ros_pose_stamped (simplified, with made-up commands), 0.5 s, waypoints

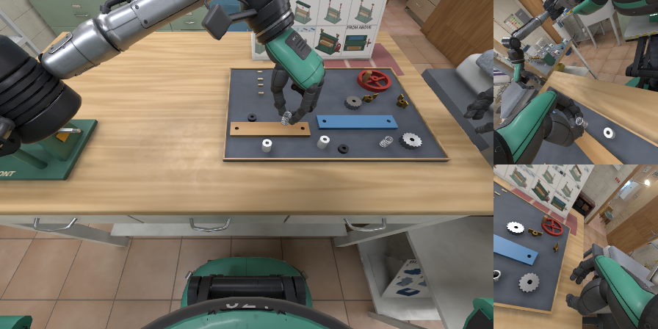R 448 -487 96, 2 -1 -100, 97 -26 2, 26, tips 15 27 124, 23 67 126, 6 68 126, -10 40 67, -21 39 60. L 453 -87 114, 1 -1 -100, 51 86 0, 6, tips 15 -35 124, 25 -60 126, 6 -51 123, -10 -43 56, -22 -42 51. Base. Head 0 46. Camera 179 -3 379, 50 0 -86, 0 -100 0
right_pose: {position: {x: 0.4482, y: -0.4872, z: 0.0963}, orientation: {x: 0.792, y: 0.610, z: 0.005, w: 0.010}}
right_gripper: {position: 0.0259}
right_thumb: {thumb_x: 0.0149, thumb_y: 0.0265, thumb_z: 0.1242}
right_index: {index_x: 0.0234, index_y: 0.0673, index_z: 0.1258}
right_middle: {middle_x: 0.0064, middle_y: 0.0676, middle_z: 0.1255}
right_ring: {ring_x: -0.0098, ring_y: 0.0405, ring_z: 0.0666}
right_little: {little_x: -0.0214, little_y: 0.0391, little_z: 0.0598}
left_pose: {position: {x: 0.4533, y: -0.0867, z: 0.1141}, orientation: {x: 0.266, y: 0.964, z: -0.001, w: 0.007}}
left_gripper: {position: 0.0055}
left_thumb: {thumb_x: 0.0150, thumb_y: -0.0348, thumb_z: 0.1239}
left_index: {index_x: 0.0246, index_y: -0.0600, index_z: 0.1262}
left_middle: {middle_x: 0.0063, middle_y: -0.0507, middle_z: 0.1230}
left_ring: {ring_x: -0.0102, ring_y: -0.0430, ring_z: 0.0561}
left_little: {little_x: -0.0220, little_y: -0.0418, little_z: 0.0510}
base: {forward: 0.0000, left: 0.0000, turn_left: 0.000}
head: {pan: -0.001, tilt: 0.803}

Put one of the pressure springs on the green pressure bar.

right_pose: {position: {x: 0.4482, y: -0.4851, z: 0.0974}, orientation: {x: 0.792, y: 0.610, z: 0.004, w: 0.011}}
right_gripper: {position: 0.0261}
right_thumb: {thumb_x: 0.0145, thumb_y: 0.0262, thumb_z: 0.1246}
right_index: {index_x: 0.0234, index_y: 0.0675, index_z: 0.1258}
right_middle: {middle_x: 0.0063, middle_y: 0.0676, middle_z: 0.1258}
right_ring: {ring_x: -0.0098, ring_y: 0.0405, ring_z: 0.0667}
right_little: {little_x: -0.0211, little_y: 0.0384, little_z: 0.0593}
left_pose: {position: {x: 0.4533, y: -0.0850, z: 0.1144}, orientation: {x: 0.266, y: 0.964, z: -0.003, w: 0.008}}
left_gripper: {position: 0.0000}
left_thumb: {thumb_x: 0.0185, thumb_y: -0.0476, thumb_z: 0.1199}
left_index: {index_x: 0.0220, index_y: -0.0479, index_z: 0.1221}
left_middle: {middle_x: 0.0063, middle_y: -0.0500, middle_z: 0.1227}
left_ring: {ring_x: -0.0104, ring_y: -0.0433, ring_z: 0.0560}
left_little: {little_x: -0.0216, little_y: -0.0418, little_z: 0.0509}
base: {forward: 0.0013, left: 0.0822, turn_left: 0.000}
